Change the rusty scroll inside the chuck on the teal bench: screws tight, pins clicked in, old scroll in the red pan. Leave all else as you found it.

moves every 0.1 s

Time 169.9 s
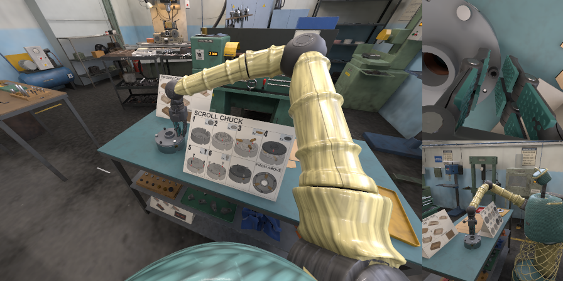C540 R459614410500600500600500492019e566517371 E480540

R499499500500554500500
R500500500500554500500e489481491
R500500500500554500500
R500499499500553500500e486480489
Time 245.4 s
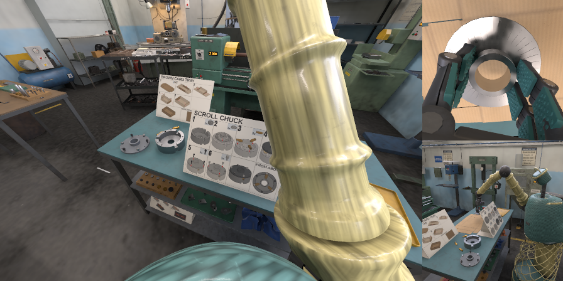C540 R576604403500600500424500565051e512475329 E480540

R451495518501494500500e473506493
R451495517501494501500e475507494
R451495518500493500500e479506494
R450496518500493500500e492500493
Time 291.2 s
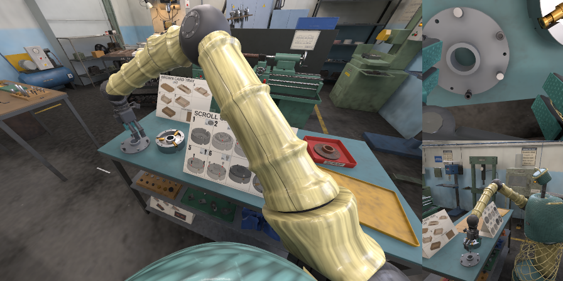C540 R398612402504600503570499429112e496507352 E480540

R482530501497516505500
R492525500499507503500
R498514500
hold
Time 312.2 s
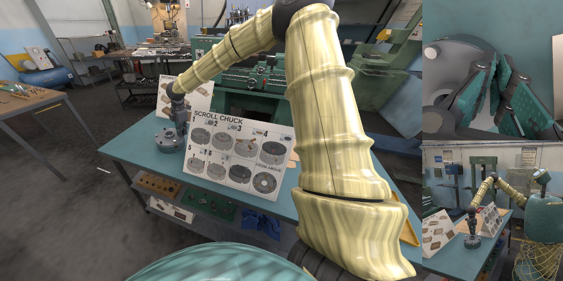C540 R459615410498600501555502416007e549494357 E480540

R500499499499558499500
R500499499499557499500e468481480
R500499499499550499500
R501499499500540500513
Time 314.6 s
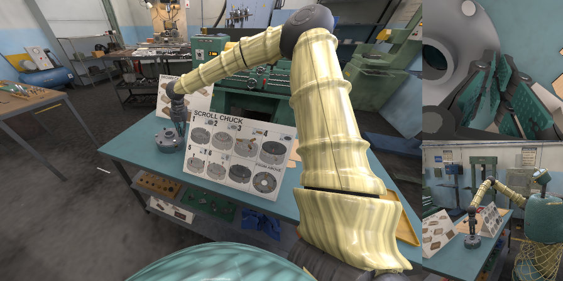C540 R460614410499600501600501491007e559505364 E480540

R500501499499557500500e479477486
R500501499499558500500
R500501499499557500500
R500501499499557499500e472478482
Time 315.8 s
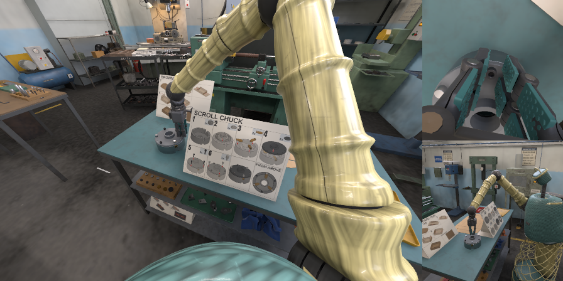C540 R460615410499600501503501400019e538487350 E480540

R499499500500444499500
R499499500501443500500
R500500500501444500500
R500500500500444500500e527524519
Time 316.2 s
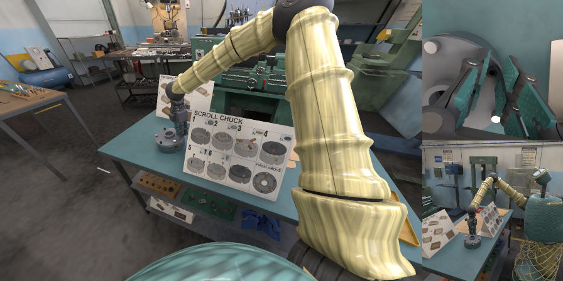C540 R460615410499600501570501428019e550495358 E480540

R499500500500443500500
R500500500501443500500
R500500499501443500500e520523514
R499499499500445500500
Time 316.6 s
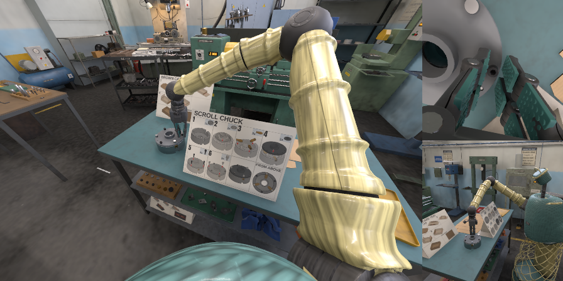C540 R460615410499600501599500516019e559505365 E480540

R500500500500449500500
R500501500500457500500e511517509
R499500499500477500488
R500500500500506500500
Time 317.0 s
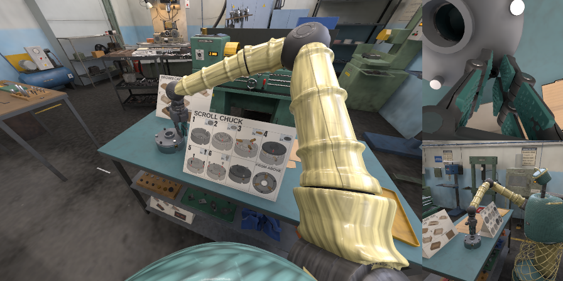C540 R460615410499600501581500559007e564512368 E480540

R500500500500530500500e493490494
R500500499500545500500
R500500499499553500500
R500501499499556500500e482478488
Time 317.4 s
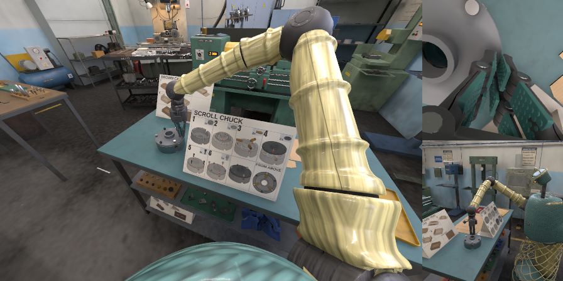C540 R460614410499600501600501495005e559505365 E480540

R500501499499558500500
R500501499500557500500e478478485
R500501499500557499500
R500501499499558499500
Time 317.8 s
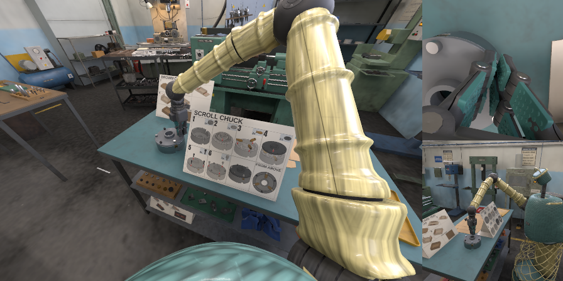C540 R459614410499600501570502428005e550496358 E480540

R500501499499557500500
R500501499499558500500e471479481
R501501499499553500500
R501501499500545499500
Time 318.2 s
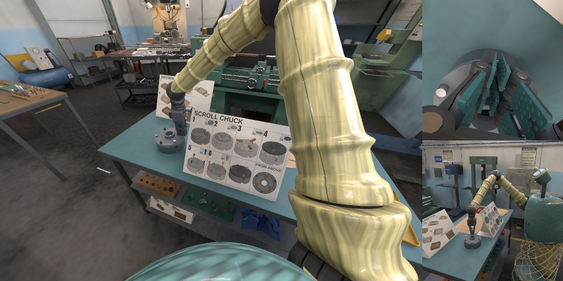C540 R460614410498600501494500400005e539487350 E480540

R501501499500532499500
R500501499500516499500
hold
hold
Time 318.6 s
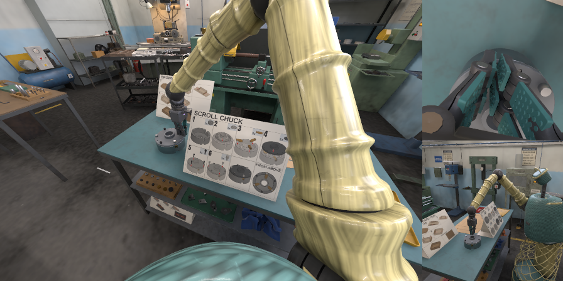C540 R459614410499600501464501407005e533484347 E480540

R500500500500500500500
hold
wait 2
R500500500500497500513
R500501499500485500500
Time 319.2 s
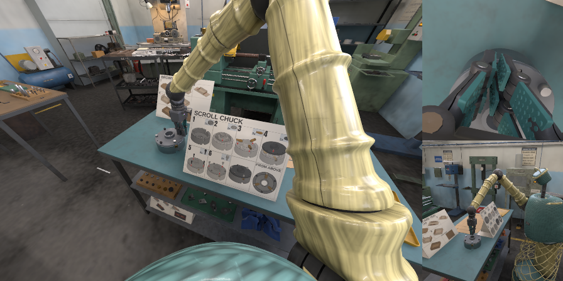C540 R460614410499600501466501406006e533484347 E480540

R500501499500471500500
R501501499500457499500
R500500500500448500500
R499500499500444500500
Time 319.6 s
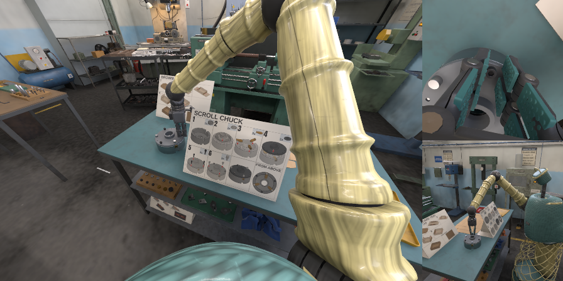C540 R460615410500600501513501401019e542490353 E480540

R500500500501443500500
R500500500501443500500e528524519
R499500500500443500500
R500501500500443500500
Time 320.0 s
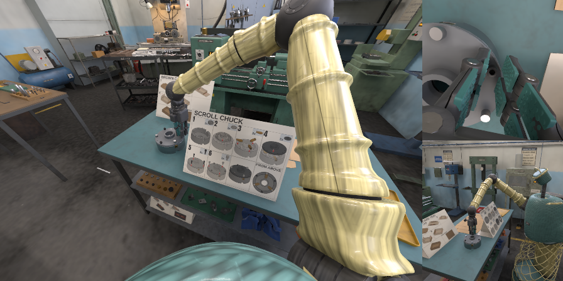C540 R460615410500600501589501454019e554500361 E480540

R500500500501443500500
R499499499501444500500e519523514
R499500499500446500500
R500501500500454500500
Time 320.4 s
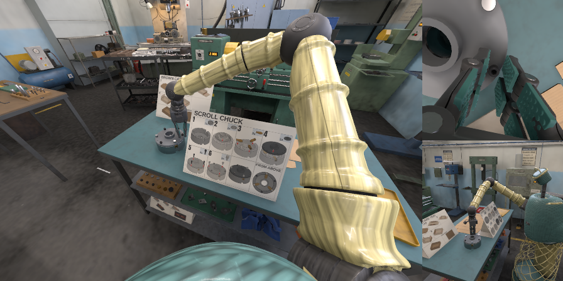C540 R460615410499600501597500526019e562509367 E480540

R500500500501464500488
R500499499500490500500
R499500499500519500500e496496498
R500501499499540500500
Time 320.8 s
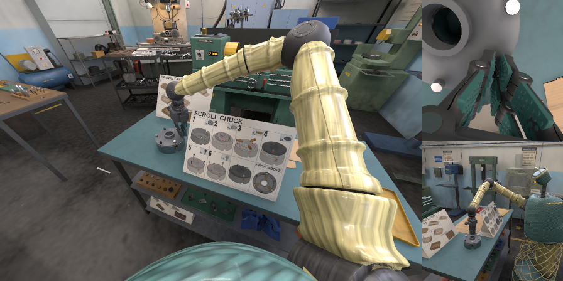C540 R460615410499600501586500550008e563511368 E480540

R500501499499551500500
R500501499499556500497
R500501499499558500500e481478487
R500501499499558500500
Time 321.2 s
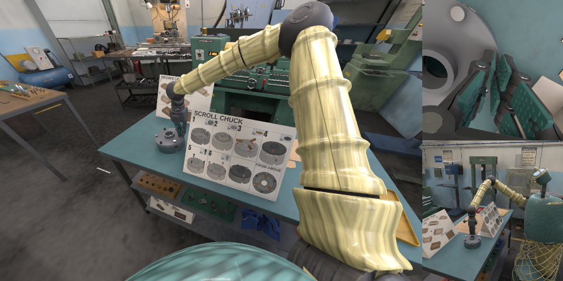C540 R460615410499600501597501474007e557502363 E480540

R500501499499558500500
R500501499500558499500e474477483
R500501499499558499500
R500501499499557500500
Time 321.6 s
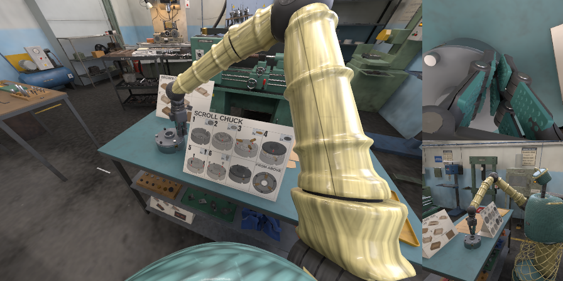C540 R460615410499600501553501415007e547493356 E480540

R501501499499557500500
R501501499500550499500
R501501499500540499512
R501501499500513499500
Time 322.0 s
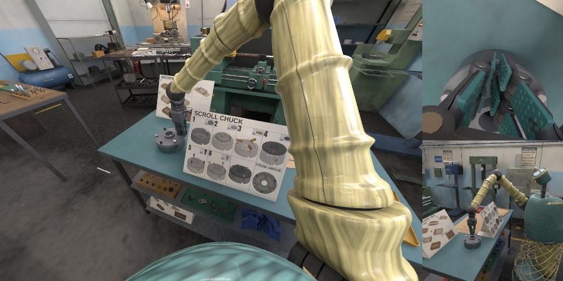C540 R460615410499600501473501404011e535485348 E480540

R500501499500484499500
R500500500500462500500
R500499500500450500500e532519521
R500500500500444500500
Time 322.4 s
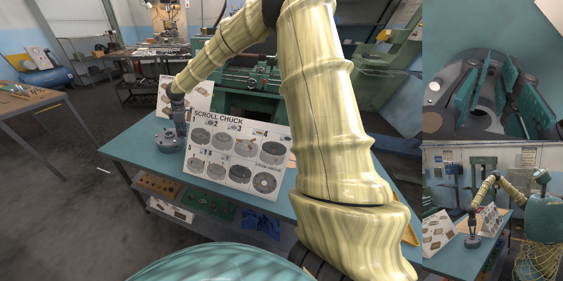C540 R460615410499600501509501400019e543490353 E480540

R500500501501443500500
R499500500501443500500
R499500499501443500500
R500500499500443500500e523525517
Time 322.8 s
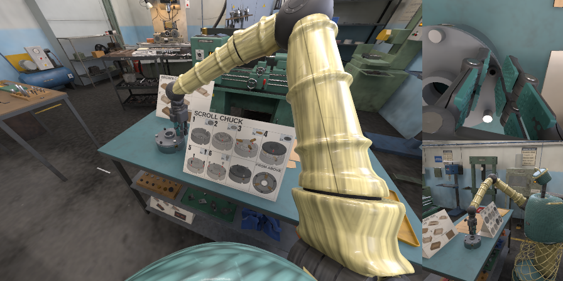C540 R460615410499600501587501450019e554499361 E480540

R500500500500443499500
R500500500501444500500
R499500499501446500500e517523512
R499500499500452500500
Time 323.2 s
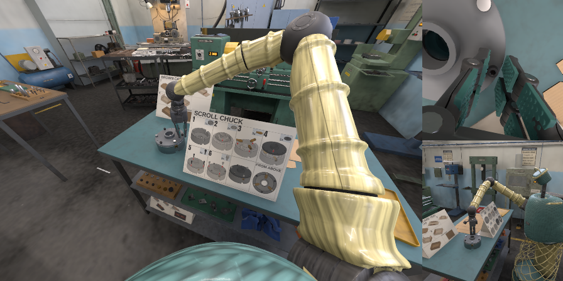C540 R460615410499600501595500531019e562509367 E480540

R500501501500460500488
R500500501500485500500
R500499499500514500500
R500499499500536500500e492487494
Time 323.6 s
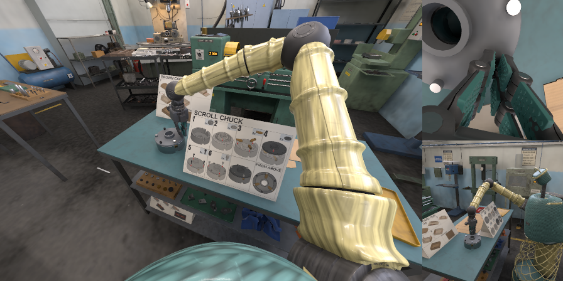C540 R460615410499600501582500557008e563511368 E480540

R500499499500548500500
R500499499499554500500
R500499499499557500500e482478487
R500499499499557500500
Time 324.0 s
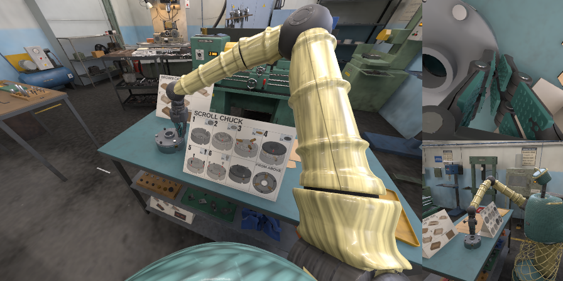C540 R460615410499600501598501478008e558503364 E480540

R500499499499558500500
R500499499500557499500e476477483
R500499499500557499500
R500499499499557500500
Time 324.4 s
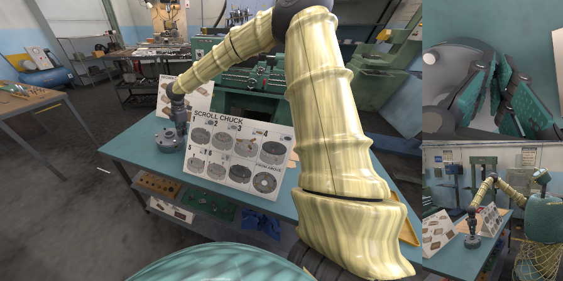C540 R460615410499600501548501412008e548494357 E480540

R500499499499558500500
R500499499500551499500
R501499499500541499512
R501499499500518499500
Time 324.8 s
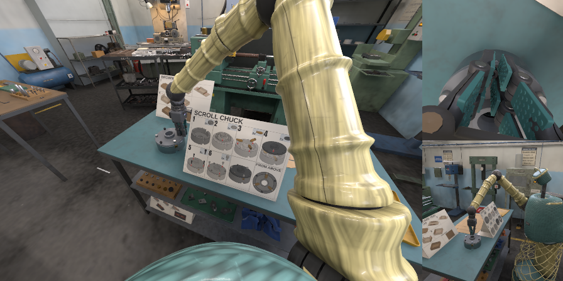C540 R460615410499600501481501402008e536486349 E480540

R500499499500489500500
R500500500500465500500e522512515
R500500500500451500500
R500500500501444499500
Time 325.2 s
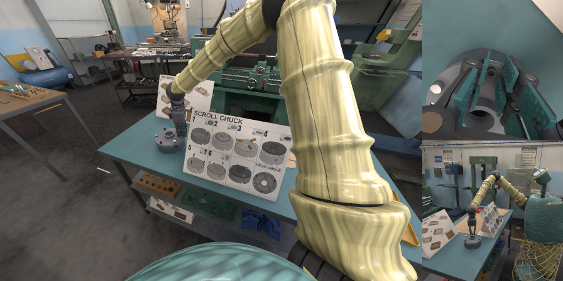C540 R460615410499600501504501400020e542490353 E480540

R499500500501443500500
R499500500500443500500e529525520
R500500500500443500500
R500500500501443500500
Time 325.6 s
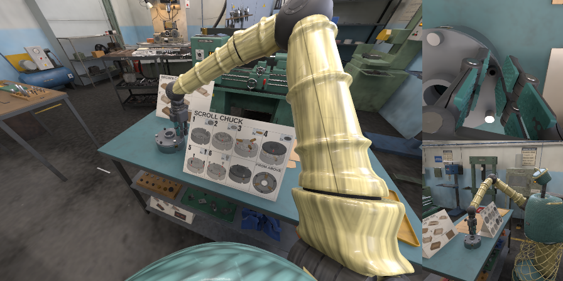C540 R460615410499600500585501447020e554500361 E480540

R499500499501444500500e521523515
R499500499501444500500
R501501500500445500500
R500500500500450500500
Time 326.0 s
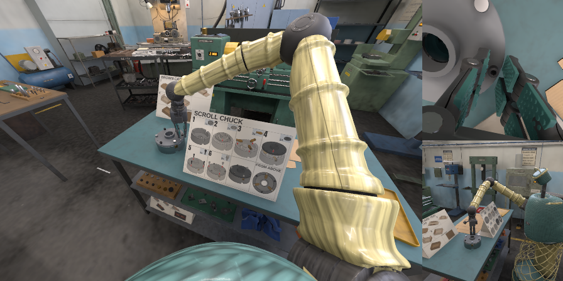C540 R460615410499600501598501517020e562509367 E480540

R499499500501458500500e511517508
R500500500501472499500
R500500500500487500500
R499500499
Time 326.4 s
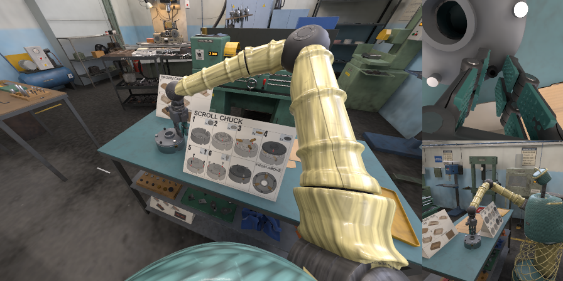C540 R460615410499600501575500566020e565514369 E480540

hold
hold
R500500500500515500487
R500500500500530500500
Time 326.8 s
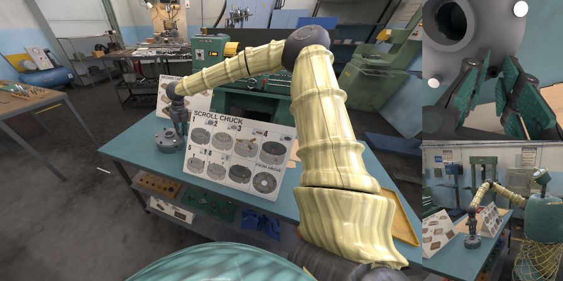C540 R460615410499600501577500564019e564513369 E480540

R499499499499542500500e490486493
R500499499499550500500
R500499499499555500500
R500499499500557500500e482477487
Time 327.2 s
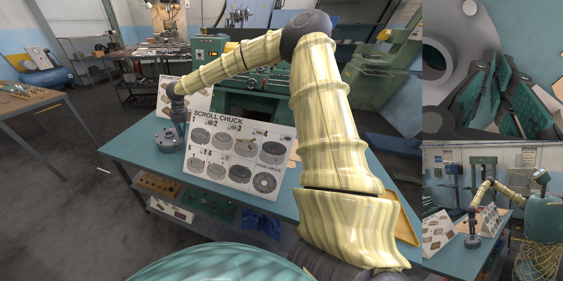C540 R460615410499600501600501493007e559505365 E480540

R500499499500558500500
R500499499499557500500
R500499499499556499500e476478483
R500499499499557499500
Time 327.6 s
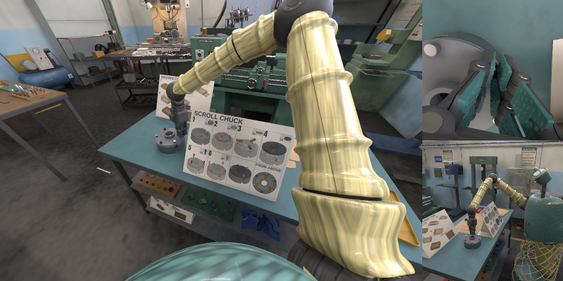C540 R460615410499600501560501420007e550496358 E480540

R500499499499557500500
R500499499500556500500
R500499499500549499500
R500499499500537499512e479487486
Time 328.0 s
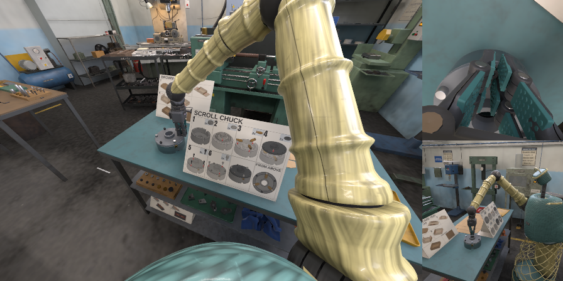C540 R460615410499600501484501401007e538487350 E480540

R500498499500510499500
R501498499500481500500
R501500500500460500500
R500501500500447499500
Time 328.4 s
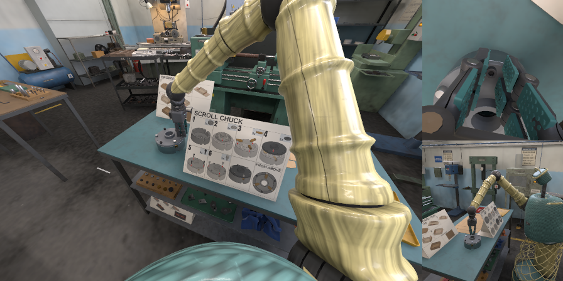C540 R460615410499600501501501400020e541489352 E480540

R499501500501443499500
R499500500501444500500
R500499499500443500500e528525519
R500500500500442500500
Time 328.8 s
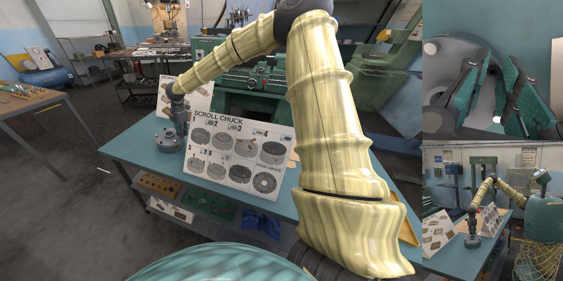C540 R460615410500600501575501434020e552498360 E480540

R500500501500443500500
R499500500500443500500
R499500499501444500500e518523513
R500500499501445500500
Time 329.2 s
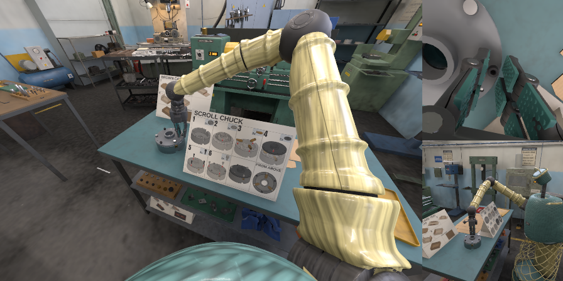C540 R460615410499600501599500513020e561508366 E480540

R500500500500452500500
R499500500500463500488e509515508
R499500499500488500500
R500500499500516500500
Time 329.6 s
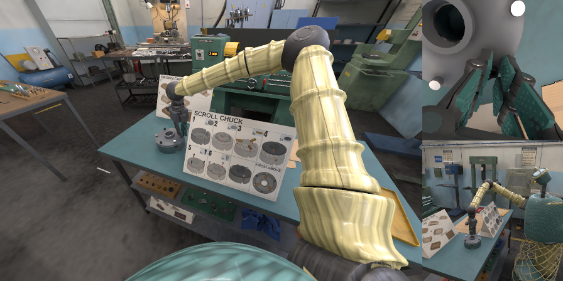C540 R460615410499600501581500559008e565514369 E480540

R500500499500538500500
R500500499499550500500e488483491
R500500499499555500497
R500500499499557500500
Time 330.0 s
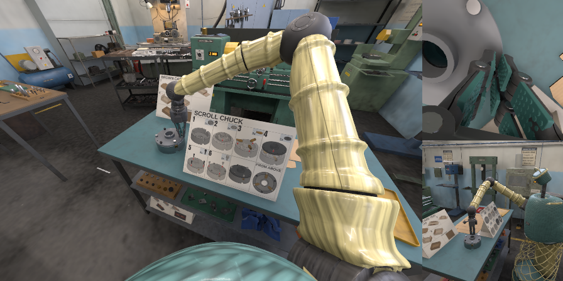C540 R459615410499600501600501497007e560506365 E480540

R500500499500558500500e481477486
R500500499500558500500
R500500499499557500500
R500500499499557500500
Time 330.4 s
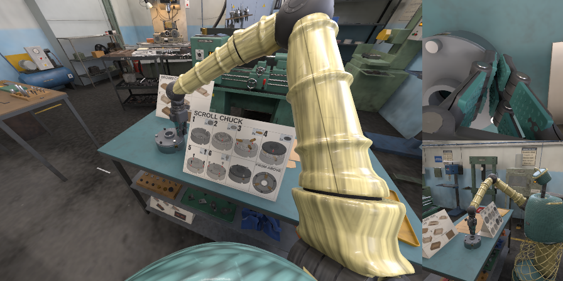C540 R459615410499600501563502423005e551497359 E480540

R500500499499557499500e472478482
R500500499499558499500
R500500499499550500500
R500500499500540500513
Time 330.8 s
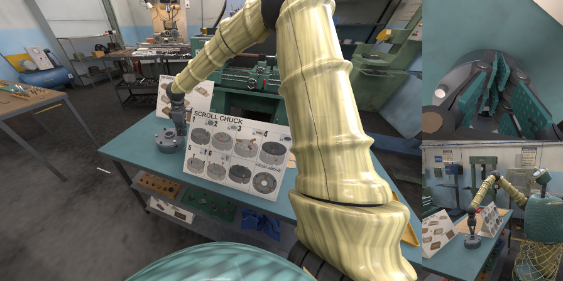C540 R459615410499600500494500400004e539488351 E480540

R501500499500515499500
R500501499500486499500
R500500500501463500500e523514515
R501500500501450500500
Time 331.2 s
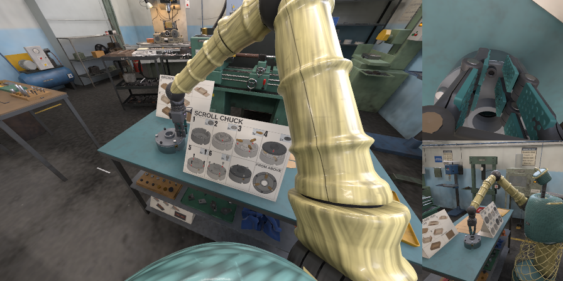C540 R460615410499600501497501400019e541489352 E480540

R500500500500445500500
R499499500500442500500
R499500500501443500500
R500500500501443500500e524524517
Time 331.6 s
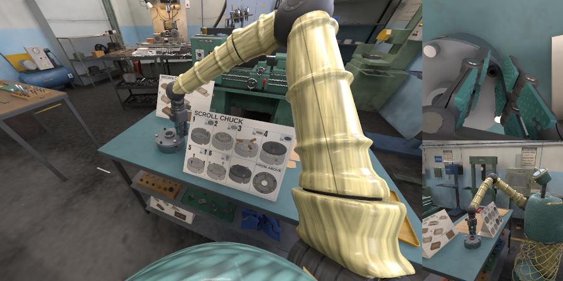C540 R460615410499600501573501432019e553498360 E480540

R500500500501443499500
R500500500500444499500
R499500499500444500500e518523513
R499500499500445500500
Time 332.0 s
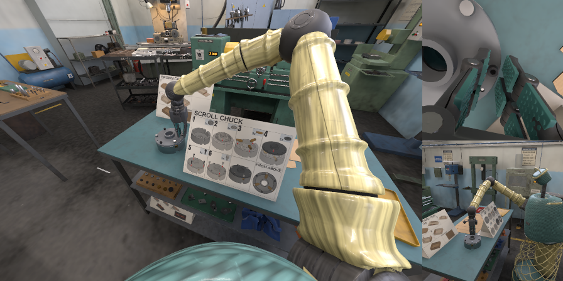C540 R460615410500600501600500509019e561508366 E480540

R500500500500451500500
R499500500500460500488e511516508
R500500500500481500500
R500500500500511500500
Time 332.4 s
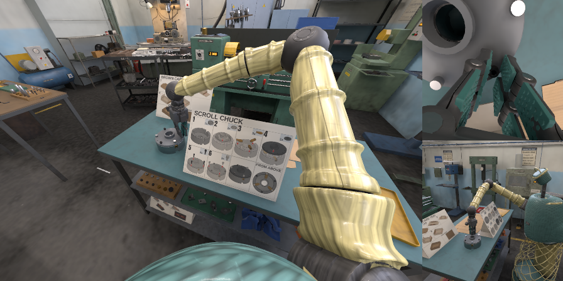C540 R460615410500600501580500560008e565514369 E480540

R500500499500534500500
R500500499500548500500e489483491
R500500499500555500497
R500500499499557500500
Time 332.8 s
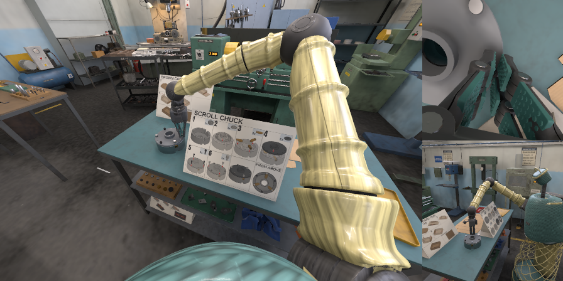C540 R460615410499600501600501501007e560507366 E480540

R500500499499557500500e483478487
R500500499500558500500
R500500499500557500500
R500500499499557500500e476478483
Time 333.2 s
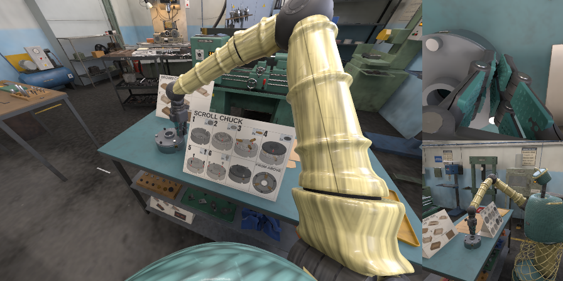C540 R459615410499600501566502425007e552497360 E480540

R500500499499557500500
R500500499499558500500
R500500499499552499500e472481482
R500500499500542499500
